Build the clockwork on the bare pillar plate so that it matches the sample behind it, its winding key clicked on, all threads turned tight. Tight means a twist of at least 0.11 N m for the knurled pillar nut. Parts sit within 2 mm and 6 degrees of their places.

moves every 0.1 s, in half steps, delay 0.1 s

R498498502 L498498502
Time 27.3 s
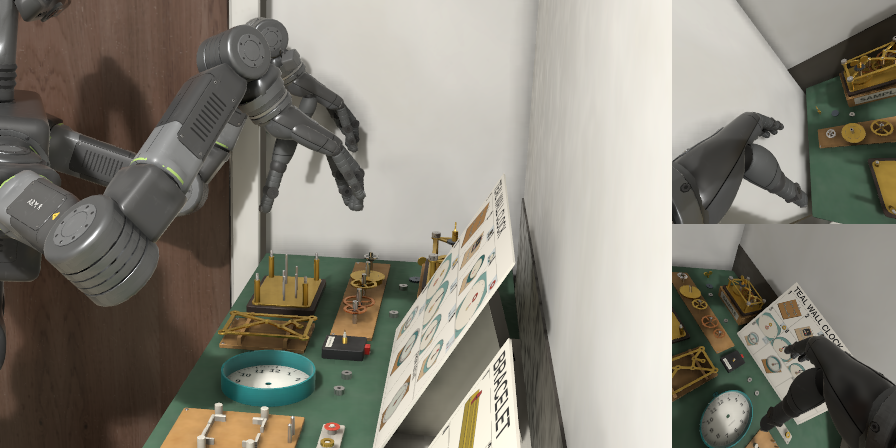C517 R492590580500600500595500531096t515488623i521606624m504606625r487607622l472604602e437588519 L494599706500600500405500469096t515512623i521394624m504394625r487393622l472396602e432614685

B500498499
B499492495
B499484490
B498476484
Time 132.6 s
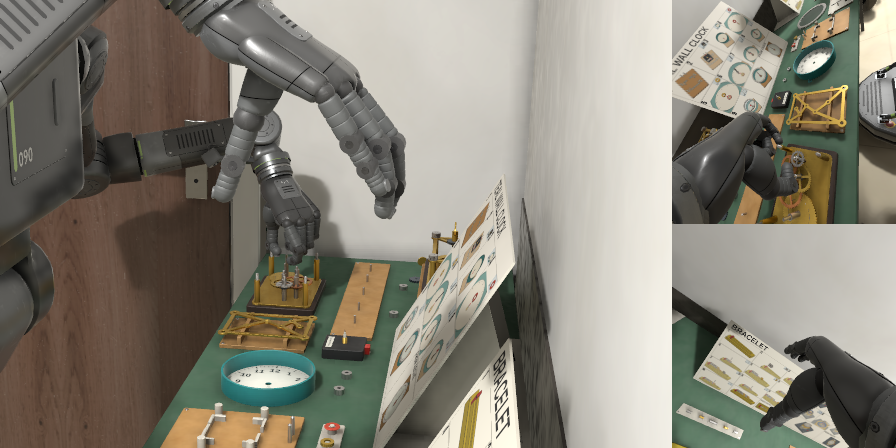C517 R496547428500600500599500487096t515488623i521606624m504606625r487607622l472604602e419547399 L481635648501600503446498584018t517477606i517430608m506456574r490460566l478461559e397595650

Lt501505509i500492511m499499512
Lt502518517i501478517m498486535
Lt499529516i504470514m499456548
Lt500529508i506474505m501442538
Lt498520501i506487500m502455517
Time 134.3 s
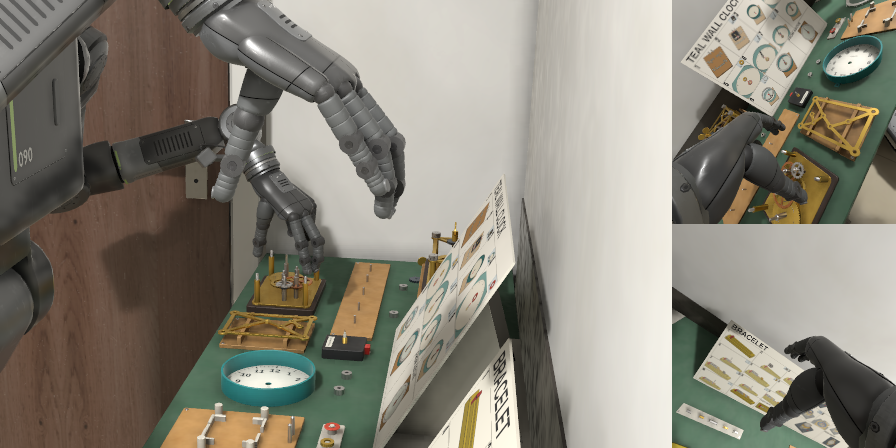C517 R496547428500600500599500487096t515488623i521606624m504606625r487607622l472604602e419547399 L480631642501600504414499551096t515509624i524398625m506397625r490460566l478461560e387602640

L501498466498430498500
L499500466500430498500
L499502466500430498500
L498502470500432500500e508548418
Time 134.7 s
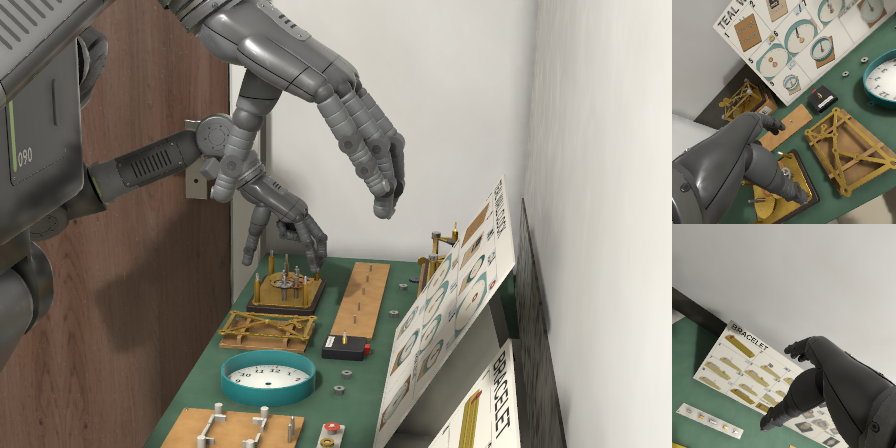C517 R496547428500600500599500487096t515488623i521606624m504606625r487607622l472604602e419547399 L480631635501600503400501506096t515509624i524398625m506397625r490460566l478461560e384611627

L498502472498432498500e519548413
L496504472500432498500e521542415
L496506472500430500500e517528443
L496506472500432500500e516512477
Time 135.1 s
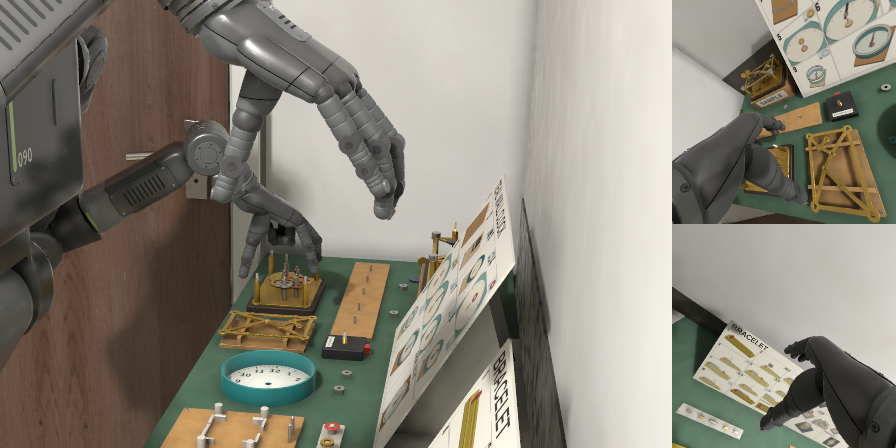C517 R496547428500600500599500487096t515488623i521606624m504606625r487607622l472604602e419547399 L479631629501600503408502461096t515509624i524397625m506397625r490460566l478461560e387619612

L496508474500432498500e521506494
L494512473500432498500e527510490
L494516473500430498500e538514481
L494522473498430500500e544514481
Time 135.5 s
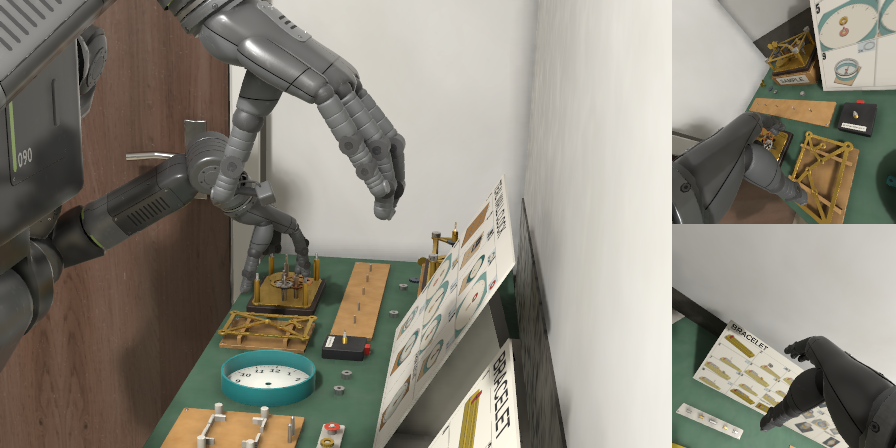C517 R496547428500600500599500487096t515488623i521606624m504606625r487607622l472604602e419547399 L478633623501600503435503424096t515509624i524397625m506397625r490460566l478461560e392621609

L496528478498432500500e543518465
L497528484500438500500e538518453
L499528490500450500500
L498522496500466500500
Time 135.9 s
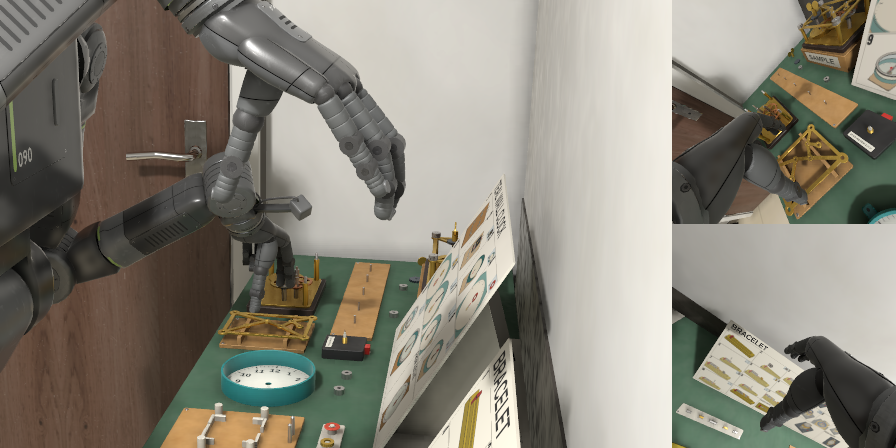C517 R496547428500600500599500487096t515488623i521606624m504606625r487607622l472604602e419547399 L477638619500600503474503403096t515509624i524397625m506397625r490460566l478461560e399624601

L500516500500480500500
L500510502500488500500
hold
hold
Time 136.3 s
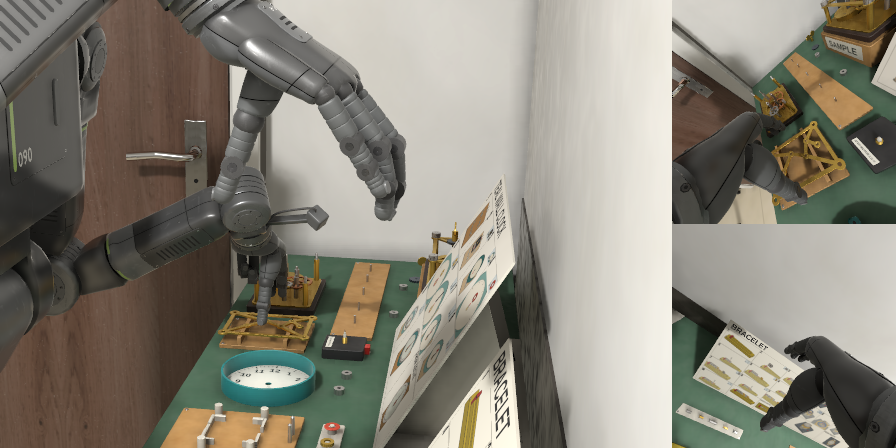C517 R496547427500600500599500487096t515488623i521606624m504606625r487607622l472604602e419547399 L477641618500600503488503401096t515509624i524397625m506397625r490460566l478461560e401624598

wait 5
L500500504
hold
hold
hold
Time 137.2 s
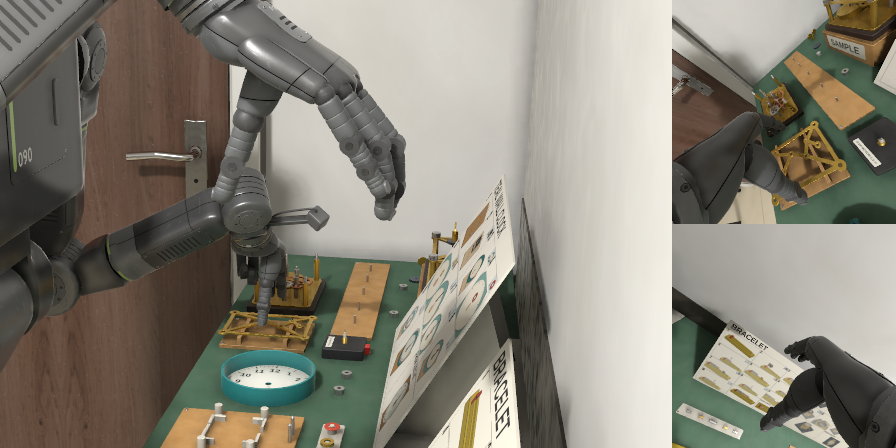C517 R496547427500600500599500487096t515488623i521606624m504606625r487607622l472604602e419547399 L476641618500600503488503401096t515509624i524397625m506397625r490460566l478461560e401624598

L502512502
L504524500498500500500
L504532500
L502532502
L500526502
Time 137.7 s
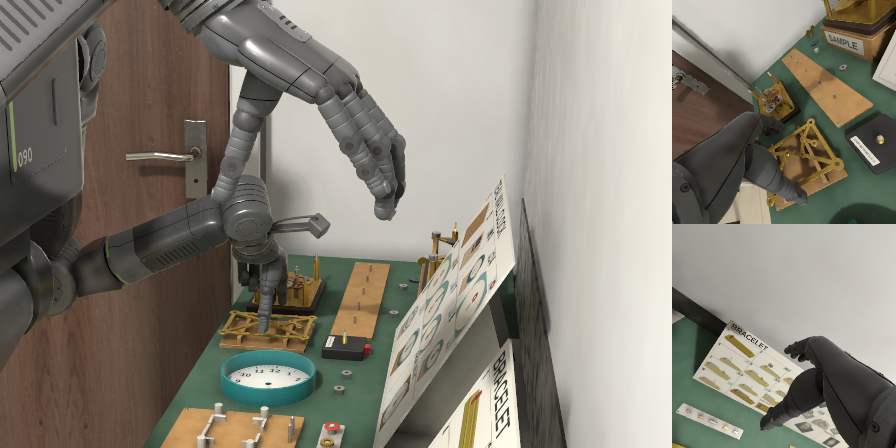C517 R496547427500600500599500487096t515488623i521606624m504606625r487607622l472604602e419547399 L477646618500600502488502401096t515509624i524397625m506397625r490460566l478461560e399624597

L500520502
hold
hold
hold
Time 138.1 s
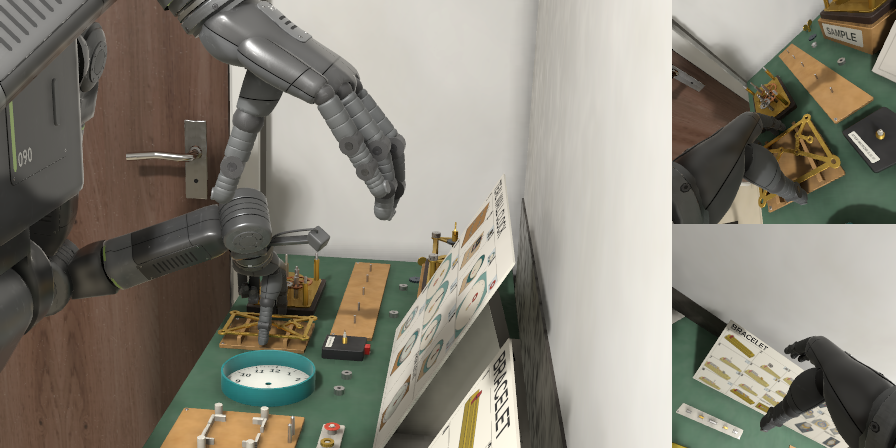C517 R496547427500600500599500487096t515488623i521606624m504606625r487607622l472604602e419547399 L477649618500600502488502401096t515509624i524397625m506397625r490460566l478461560e398624597

Lt500496500i500504500m500503500
Lt500493500i500506500m500505500
Li500506500m500505500
Lt499494500i500505500m500505500
Lt499493500i500506500m500505500
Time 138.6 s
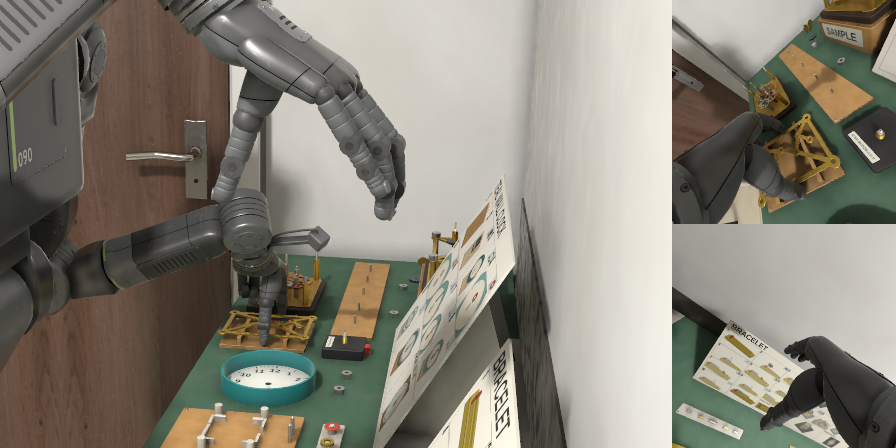C517 R496547427500600500599500487096t515488623i521606624m504606625r487607622l472604602e419547399 L477649618500600502488502401085t515503624i524403625m506402625r490460566l478461560e398624597

Lt500498500i500501500m500505500
Lt500497500i500502500m500501500
Lt501493501i500504501m500502500r500500499l500500499
Lt500490501i500506501m500503500r500500497l500500497
Lm500504500l501500497
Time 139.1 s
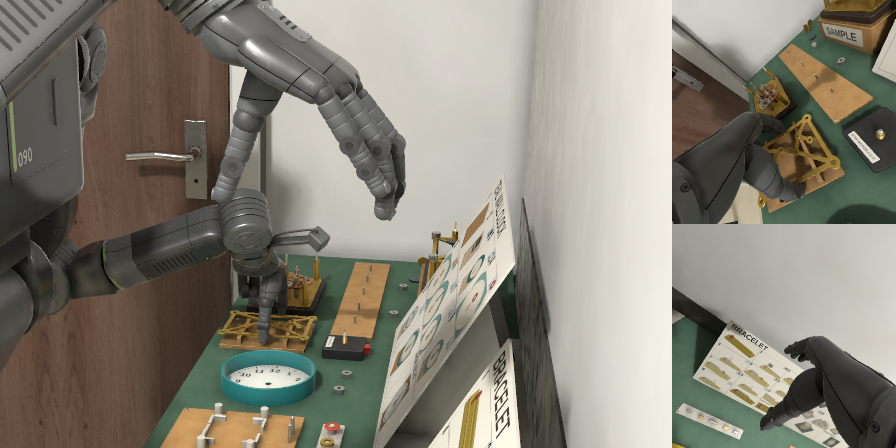C517 R496547427500600500599500487096t515488623i521606624m504606625r487607622l472604602e419547399 L477649618500600502488502401083t515502624i524404625m506404625r490460566l478460559e398624597

Lr500500497
L502498502r500500497l501499498
L502494502
L500490502r500500497l500500498
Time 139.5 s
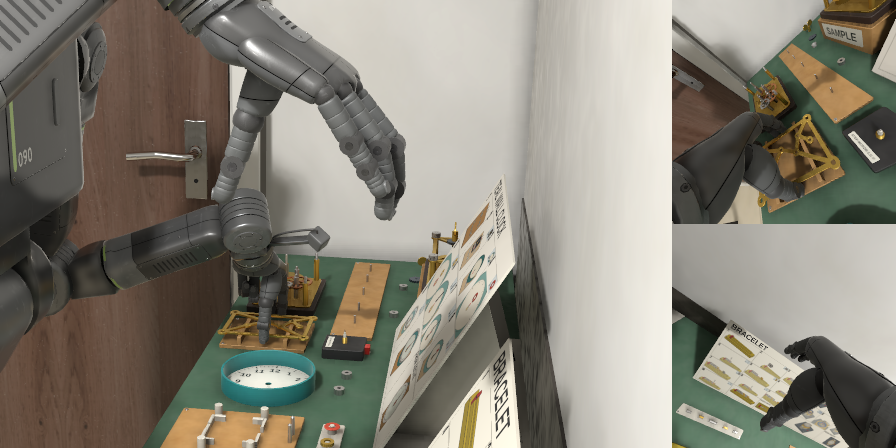C517 R496547427500600500599500487096t515488623i521606624m504606625r487607622l472604602e419547399 L477649618500600502488502401082t515501624i524405625m506404625r490460562l479460556e398624597

L500486502r500499498l500500498
L500484502
L502484502
L500488502t501491501i499506501r500499499l500499499
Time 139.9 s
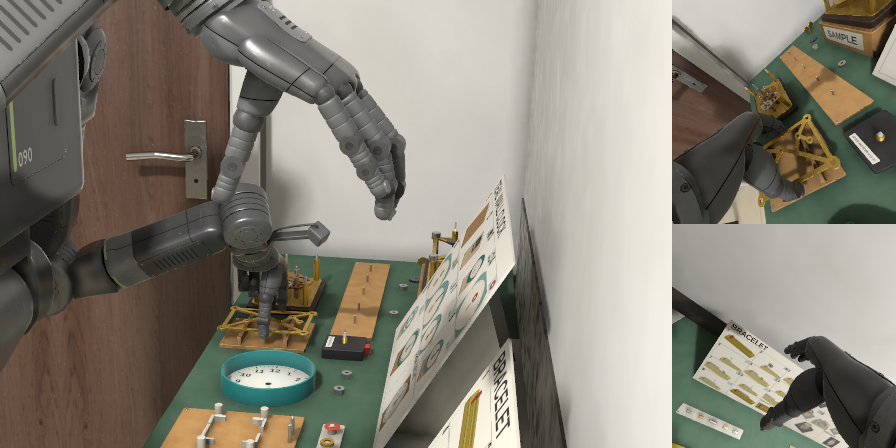C517 R496547427500600500599500487096t515488623i521606624m504606625r487607622l472604602e419547399 L477647618500600502488502401082t515501624i524405625m506404625r490459559l479460554e399624597

hold
hold
hold
L502492502500506500500
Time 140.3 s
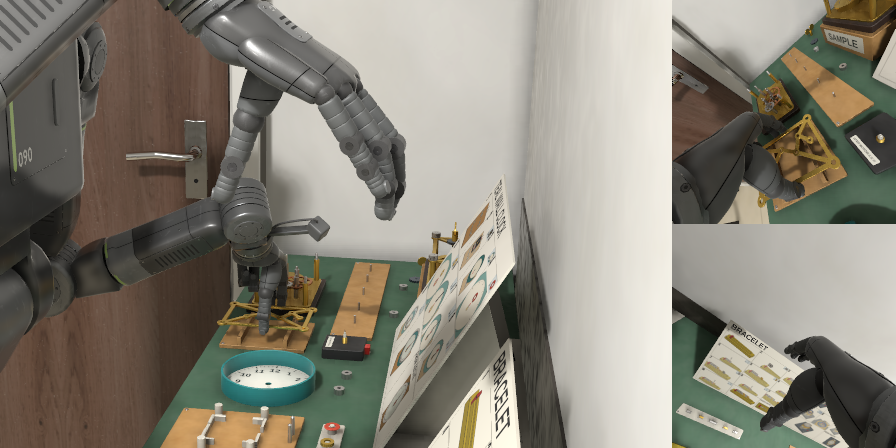C517 R496547428500600500599500487096t515488623i521606624m504606625r487607622l472604602e419547399 L477645618500600502488502401082t515502624i524405625m506404625r490459559l478459553e399624597

L502484502500510500500e496498520
L502472506500516500500
L501468510500522500500
L503462518500528500500
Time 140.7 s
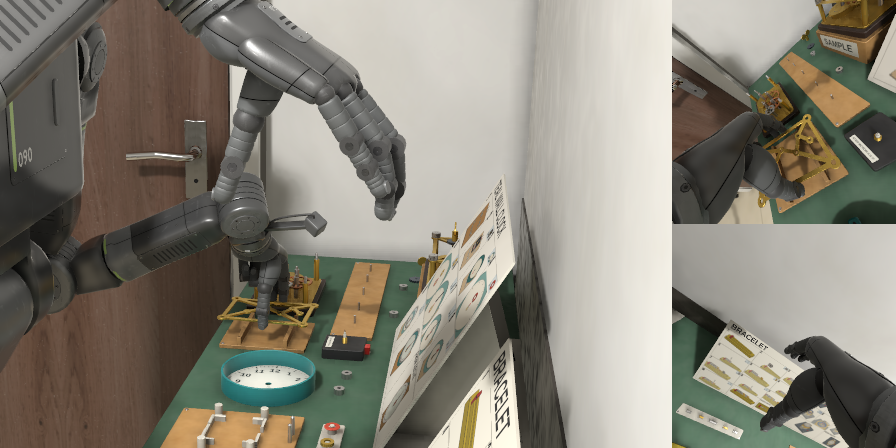C517 R496547427500600500599500487096t515488623i521606624m504606625r487607622l472604602e419547399 L477642619500600502480502402082t515502624i524405625m506404625r490459559l478459553e398624601

L504462526500534500500
L505464535500540500500
L505468541500546500500
L505474544500548500500
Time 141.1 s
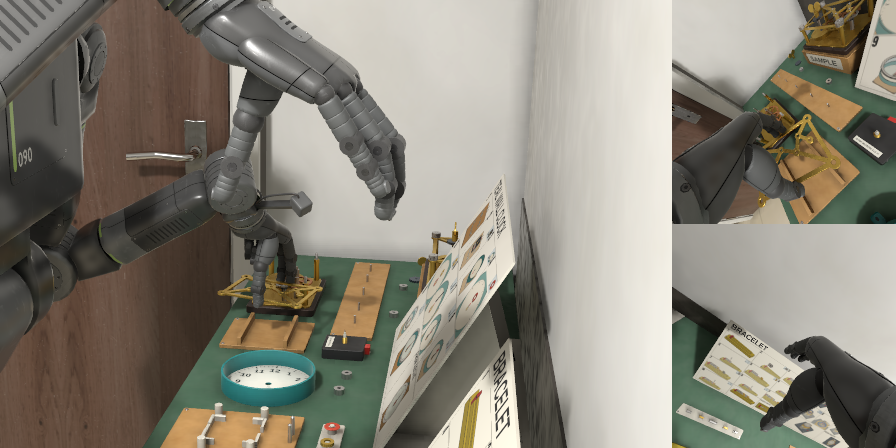C517 R496547428500600500599500487096t515488623i521606624m504606625r487607622l472604602e419547399 L478635624501600502457502410082t515502624i524405625m506404625r490459559l478459553e395621611

L504480546500548500500e460466571
L506486549500548500500e458460571
L506488547500548500500e459456567
L506490547500548500500
